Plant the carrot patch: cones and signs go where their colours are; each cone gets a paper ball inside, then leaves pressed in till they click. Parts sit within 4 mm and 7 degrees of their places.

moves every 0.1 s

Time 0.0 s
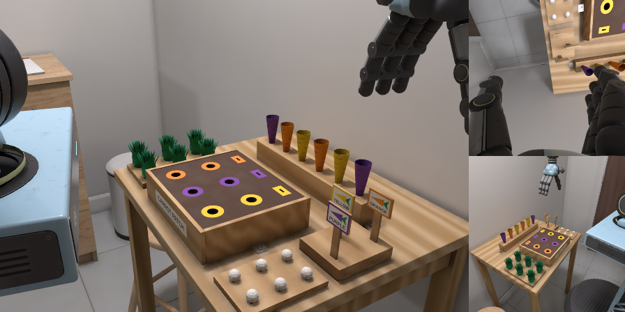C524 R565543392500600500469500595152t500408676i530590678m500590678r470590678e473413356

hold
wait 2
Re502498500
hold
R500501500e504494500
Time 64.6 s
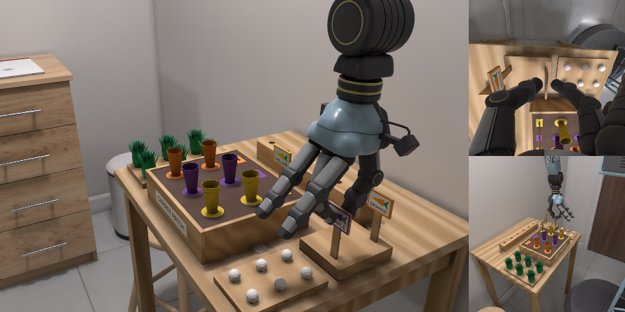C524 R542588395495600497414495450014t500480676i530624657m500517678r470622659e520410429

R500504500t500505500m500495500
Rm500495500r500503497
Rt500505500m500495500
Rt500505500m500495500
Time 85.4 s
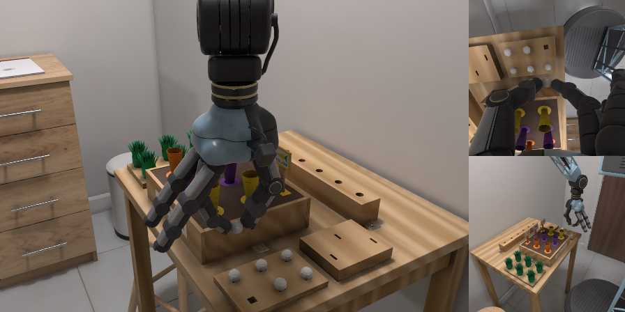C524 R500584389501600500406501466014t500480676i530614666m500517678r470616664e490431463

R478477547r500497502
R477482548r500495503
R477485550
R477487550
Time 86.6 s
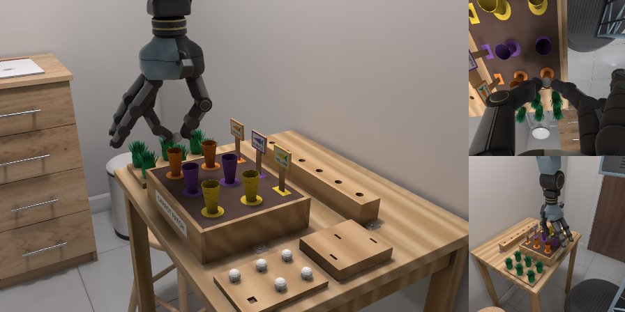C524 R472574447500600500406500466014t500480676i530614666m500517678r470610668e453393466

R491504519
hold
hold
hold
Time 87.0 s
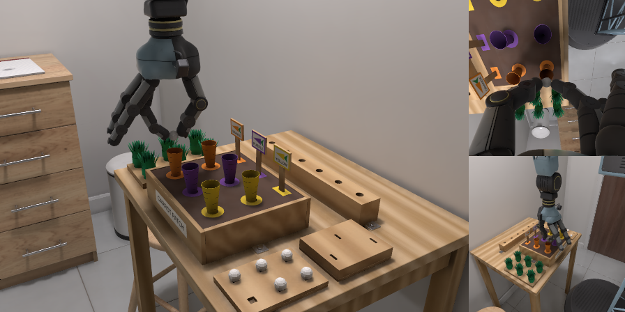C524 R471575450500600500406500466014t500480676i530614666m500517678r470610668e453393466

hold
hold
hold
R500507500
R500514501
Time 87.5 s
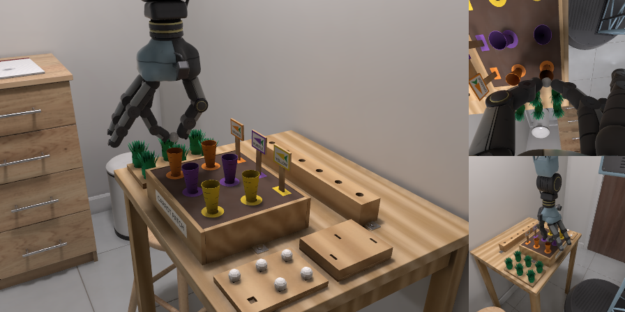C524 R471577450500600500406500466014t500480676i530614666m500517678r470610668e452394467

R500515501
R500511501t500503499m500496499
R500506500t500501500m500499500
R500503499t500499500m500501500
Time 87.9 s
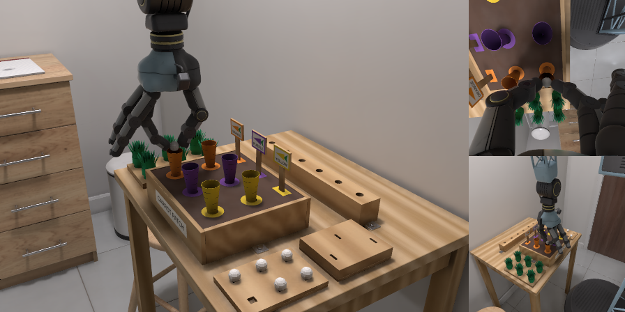C524 R471581450500600501406500466015t500480676i530614666m500518679r470610668e452399470

hold
Rt500499500m500501500
R500500500t500498500
Rt500497500m500503500
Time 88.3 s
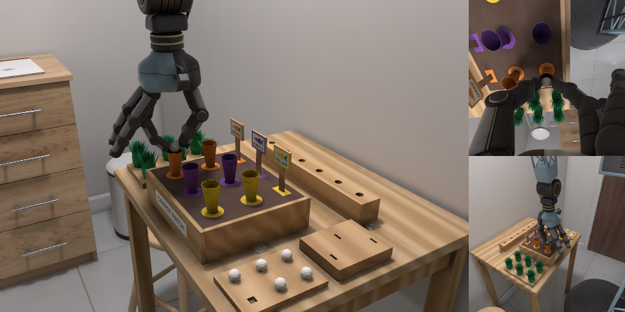C524 R471581450500600501406500466018t500478677i530614666m500519679r470610668e451400470

Rt500496500m500504500
Ri500504497r500506496
Rt500499499i500507494r500510493
R501497498i500508493r500510492
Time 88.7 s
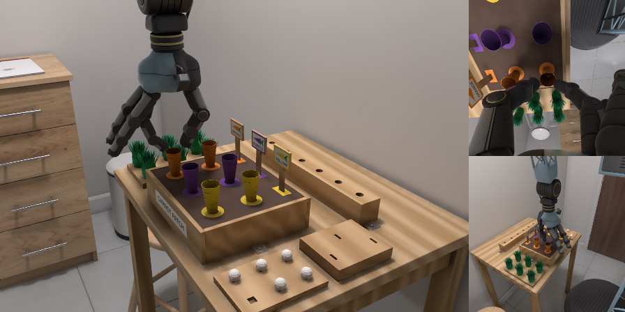C524 R471581450500600501406500466024t500475676i530618663m500523679r470617663e451400470

R502489496t500499499i500507494r500509493
R506482488t500498500i500505496m500501500
R512481474i500503497m500501499r500504497
R518486460
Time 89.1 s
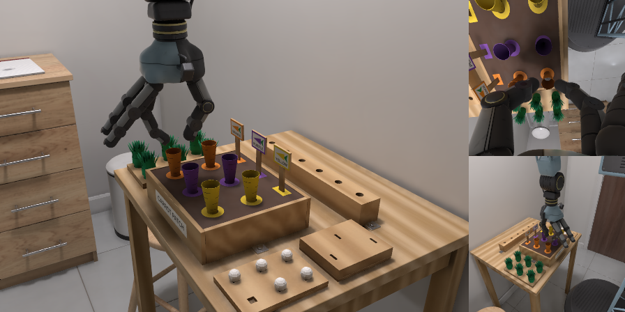C524 R474575443500600501406500466026t500474676i530624658m500523678r470624657e453395467

R522492453
R523498450i500501499
R523503449499501500500
R522506450
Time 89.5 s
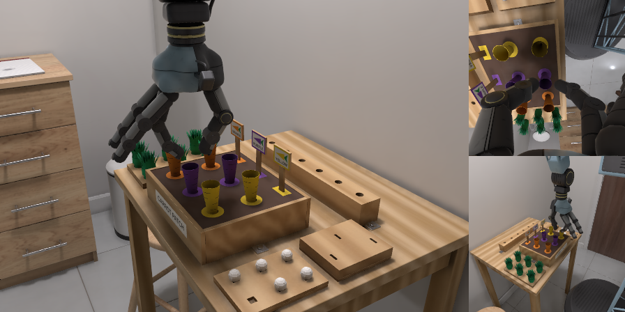C524 R483574424499600500406500466026t500474676i530625657m500524678r470624657e460400467

R522509450
R522512451
R522516452
R522519453
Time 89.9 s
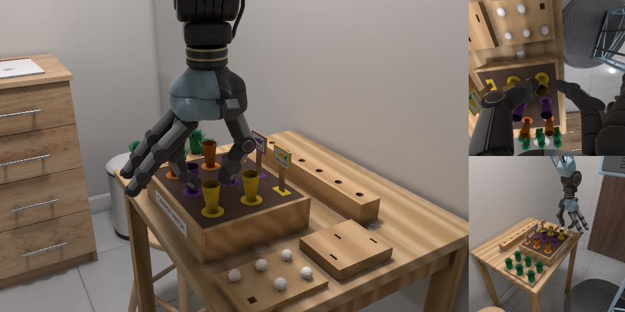C524 R492580404499600500406499466026t500474676i530625657m500524678r470624657e472414468

R520524455
R518528459
R515533465
R512532473
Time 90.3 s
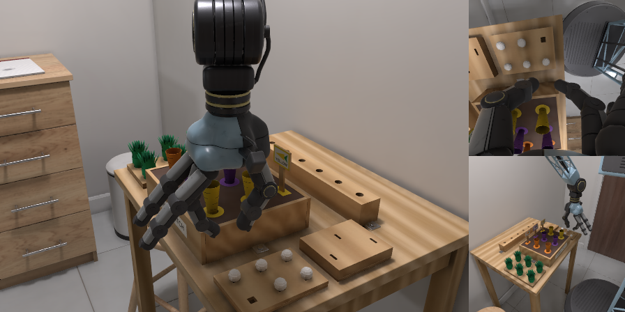C524 R499591388499600500406499466026t500474676i530625657m500524678r470624657e487434466

R507526483
R503517492
R500508497
hold
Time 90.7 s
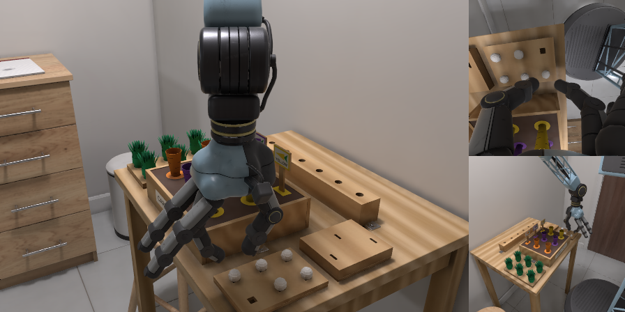C524 R500598385500600500406500467026t500474676i530625657m500524678r470624657e491445464

hold
hold
R500507500
R501515500500499500500t500501500
R501520500
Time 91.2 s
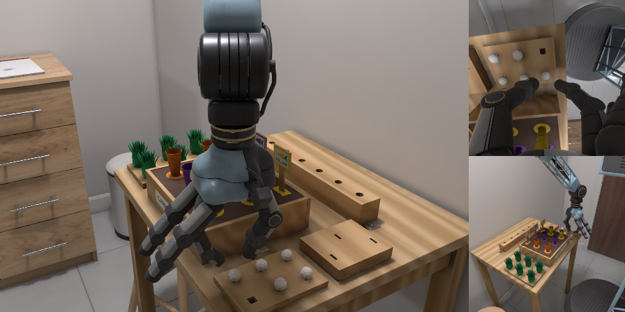C524 R500600385500600500406500466026t500474676i530625657m500524678r470624657e491448464

R500519500m500499500
R499515500t500502499i500499501m500497499r500499501
R499510500t500503499i500495504m500496499r500494505
R500506500t500503500i500501500m500498500r500501500
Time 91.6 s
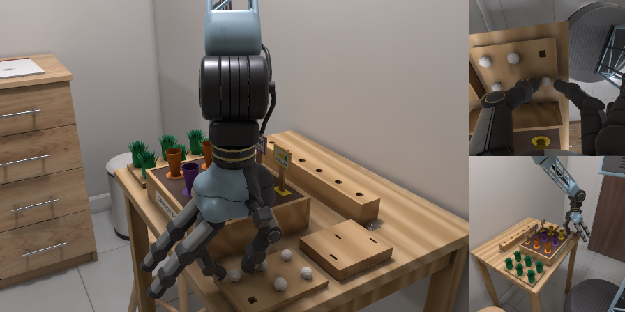C524 R500607385500600500406500466023t500476675i530623658m500522677r470623658e491454464

Rt500504501i500501499m500497501
R500501500m500497501
Rt500504500m500496500
Rt500502500m500495500
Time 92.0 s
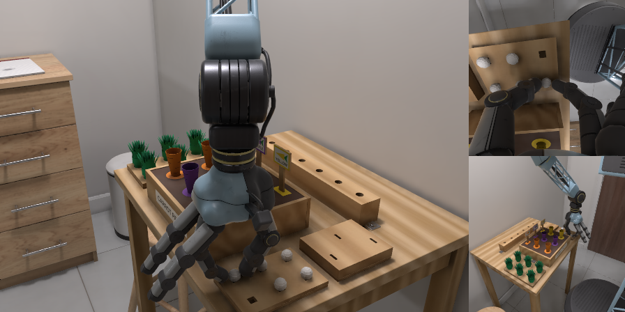C524 R500607385500600500406500466016t500479676i530624657m500518678r470624657e491455464

Rt500500499m500495500
Rt500502499m500499499
Rt500504498i500497503m500497498r500496504
Rt500505499i500495504r500493506
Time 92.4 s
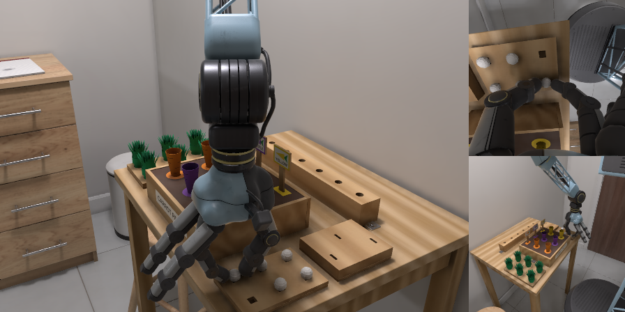C524 R500607385500600500406500466015t500479676i530624657m500517678r470624657e491455464

R500495500i500494505m500496499
R500486500i500493506r500495504
R500474502i500494504r500495504
R498463505i500494505m500495498r500495504
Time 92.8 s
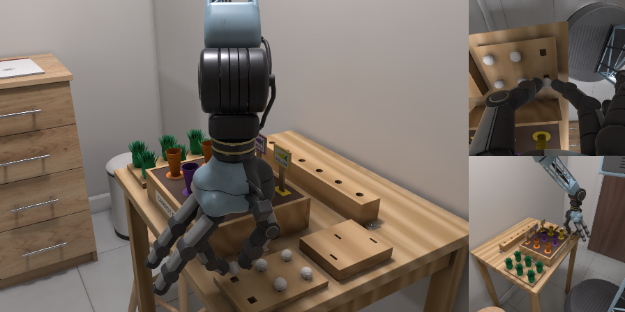C524 R500602386500600500406500466014t500481676i530617663m500518678r470617663e490450465

R495456512i500494504
R492455520
R488459529500500500500
R485466536
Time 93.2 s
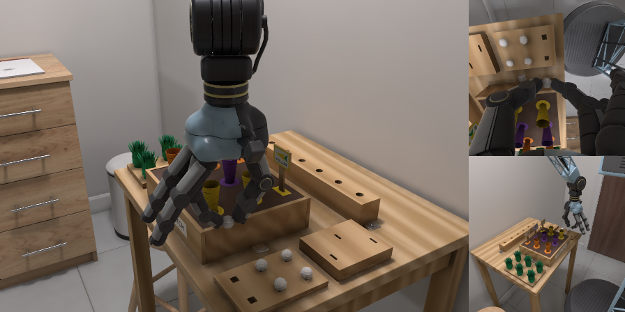C524 R497585393500600500406500466014t500480676i530611667m500517678r470613667e483428467

R482474542
R481480545
R481486547
R480491548
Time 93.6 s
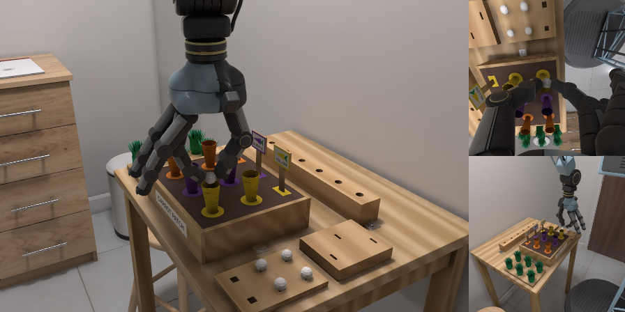C524 R490576410500600500406500466014t500480676i530611667m500517678r470613667e469409468

R480495547
R482498545
R485500537
R489501527
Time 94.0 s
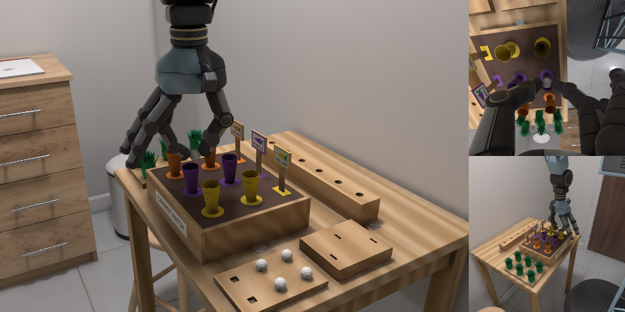C524 R482575428500600500406500466014t500480676i530611667m500517678r470613667e460400468

R494501515
R498500506
hold
hold
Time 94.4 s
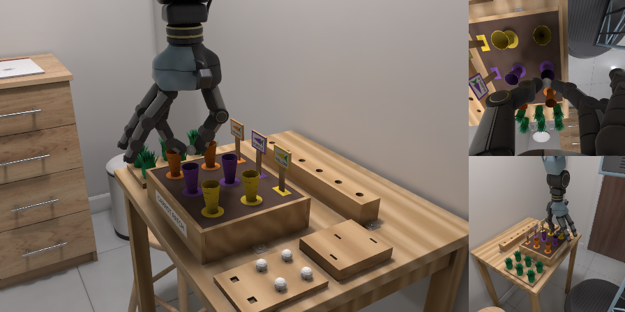C524 R481575432500600500406500466014t500480676i530611667m500517678r470613667e458398467

hold
R499507499
R498514499
R499515500
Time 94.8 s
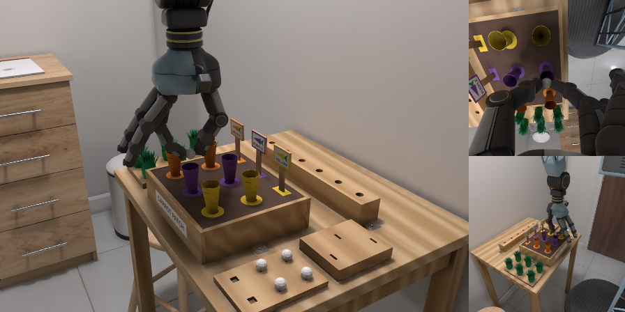C524 R481578432500600500406500466014t500480676i530611667m500517678r470613667e458402469

R500511501t500502499m500496499
R500506499t500501500m500499500
R499503499t500499500m500501500
R500501500
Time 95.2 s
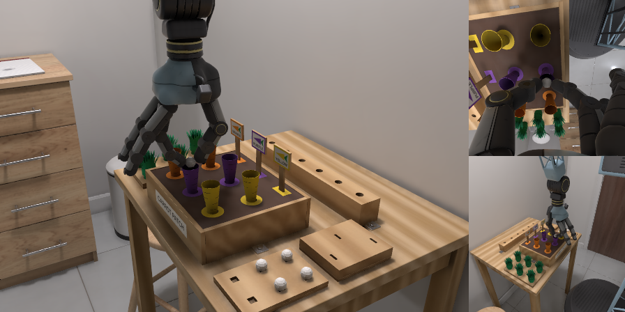C524 R480581432500600500406500466015t500480676i530611667m500518678r470613667e458405470

Rt500499500m500501500
Rt500498500m500501500
Rt500497500m500503500
hold
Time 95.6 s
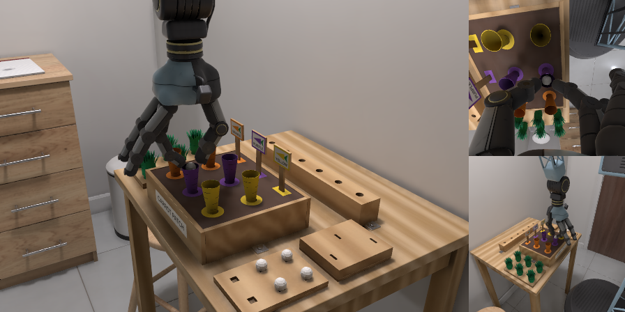C524 R481581432500600500406500466018t500478676i530611667m500520678r470613667e458406471

Rt500497500i500507495r500506496
Ri500510493r500509493
R500496499t500498500i500511492m500502500r500509492
R501488498i500508494r500507494
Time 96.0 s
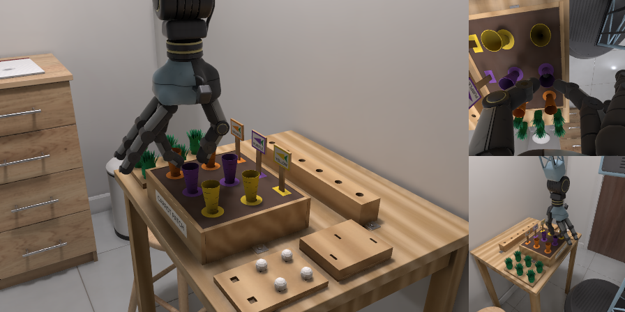C524 R480581432500600500406500466023t500475676i530619661m500522678r470621661e458405470

R507481491t500498500i500505496m500502500
R516482477r500505496e514487490
R525489464i500501499e522501493
R530500457e530516496
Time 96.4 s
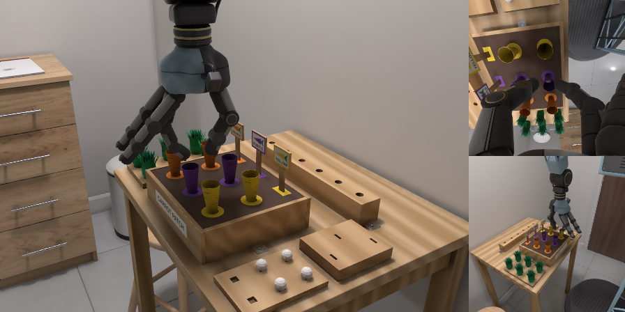C524 R486574424500600500406500466027t500474676i530625657m500524678r470623658e463401467

R532509456
R532516456
R531518457i500502498
R530520458
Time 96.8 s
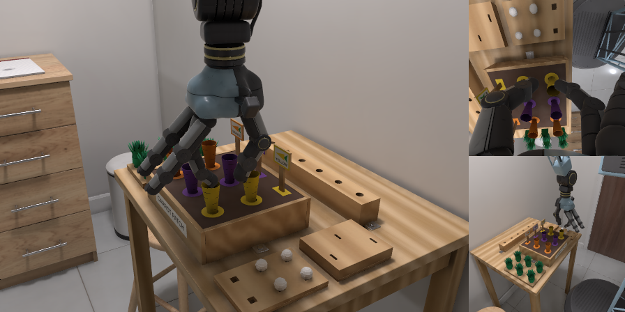C524 R499580407500600500406500466027t500474676i530623659m500524678r470625657e478413465

R529522458
R529524458
R528525460
R526526463i500503497
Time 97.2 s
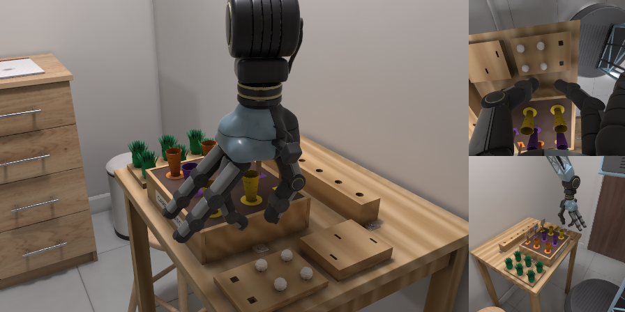C524 R510589390499600500406500466027t500474676i530623659m500524678r470625657e495429460

R522524469
R515519478
R509513487
R504506494
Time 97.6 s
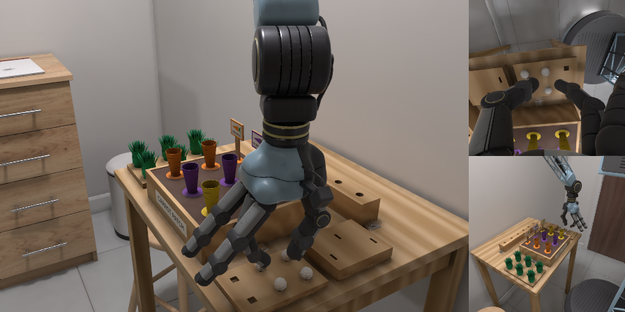C524 R517597381500600500406500466027t500474676i530622659m500524678r470625657e504440454

hold
hold
hold
R500507500
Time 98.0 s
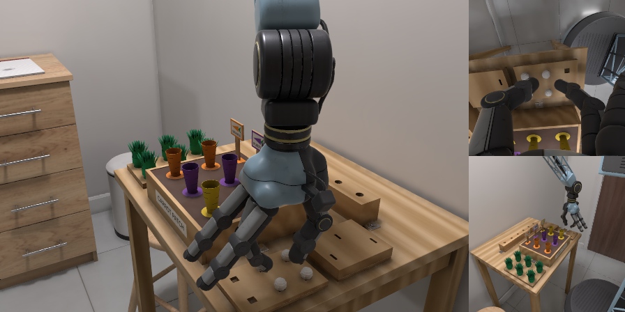C524 R518598380500600500406500466027t500474676i530622659m500524678r470625657e504441454

R500514500t500501500
R500519500
R501519500i500502498m500499500
R500516500t500501500i500503497
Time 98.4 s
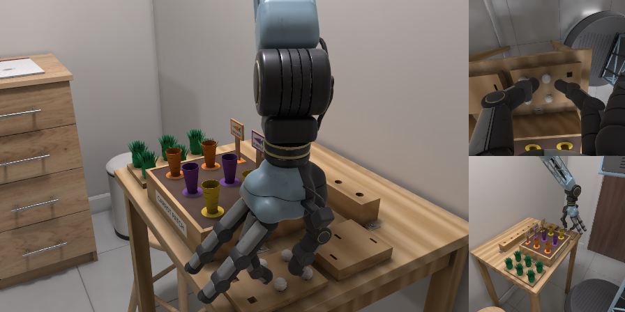C524 R518604380500600500406500466026t500474676i530622659m500524678r470625657e505447454

R500511500t500502500i500502498m500498500
R500506500t500506500i500503497m500495500
R500503500m500495500
Rt500506500m500495500
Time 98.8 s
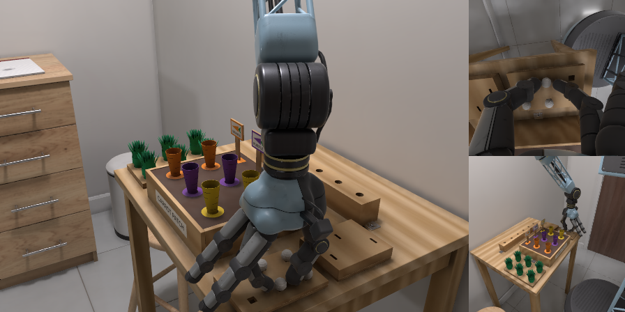C524 R518607380500600500406500466018t500478676i530621660m500520678r470625657e505450454

Rt500506500m500495500
Rt500501500m500495500
Rt500503498i500503498m500496498r500499501
Rt500503498i500499500m500495497r500496504
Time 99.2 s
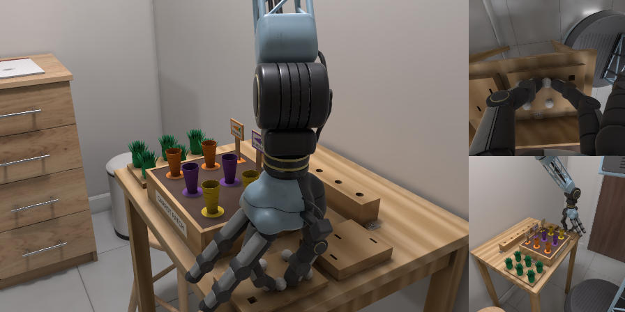C524 R518607380500600500406500466015t500480677i530621660m500518679r470625657e505450454

Rt500506498i500498502m500494497r500494505
Ri500494505r500494505
R499494500i500492506m500494499r500495504
R499483501i500495504r500495504
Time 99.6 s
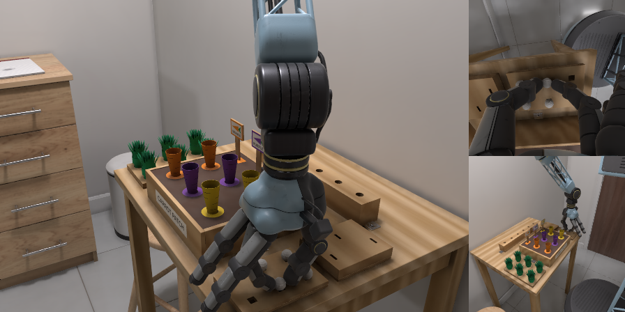C524 R518607380500600500406500466014t500481676i530617664m500518678r470618662e505450454

R494471508
R486463518t500504499i500497502m500493498r500496503
R478460528i500498501r500498501
R473461535e463451519
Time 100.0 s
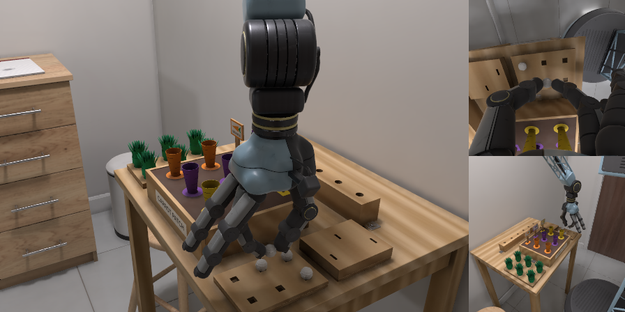C524 R513593386500600500406500466014t500481676i530612667m500518679r470614666e498435458

R471464538i500498501r500499501
R469467540r500497502
R468471541
R468476541r500499500
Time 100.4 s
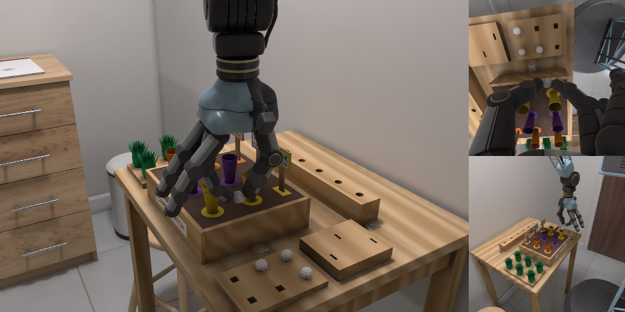C524 R501580402500600500406500466014t500481676i530611667m500518679r470611668e481415465

R472483536r500499500
R478491528
R487497517
R494500507
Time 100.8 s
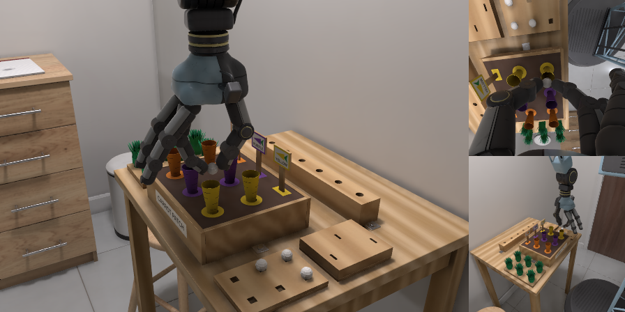C524 R491575414500600500406500466014t500481676i530611667m500518679r470610668e469405467

hold
hold
hold
R500507500
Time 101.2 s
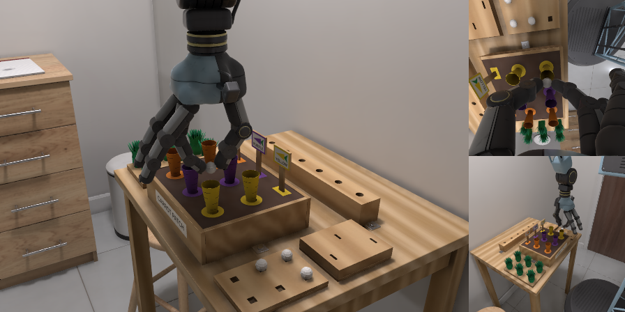C524 R491575414500600500406500466014t500481676i530611667m500518679r470610668e469405467

R499514501500501500500
R499516500
R500511500t500503499m500495498
R500506500t500501500m500498500
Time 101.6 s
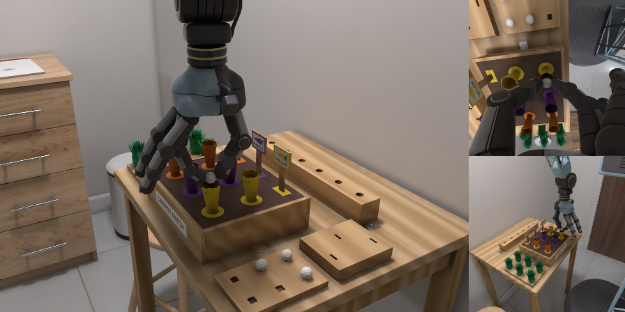C524 R491580414500600500406500467014t500481676i530611667m500518679r470610668e469411469

R500503500t500499500m500501500
hold
Rt500499500m500501500
R500500500t500499500m500501500
